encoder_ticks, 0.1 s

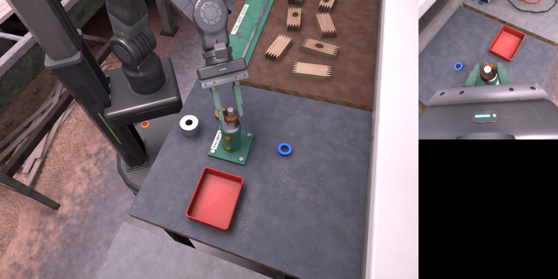R joints 46 15 111 -57 35 -94, 283 -434 158, 0 -68 -73, -100 -1 1, 37. Torso joints 369. Camera 182 -814 674, 5 53 -85, 97 -24 -9
2569,2213,3310,1402,2442,982,37,369

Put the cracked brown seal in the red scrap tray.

2557,2177,3264,1478,2498,891,27,369
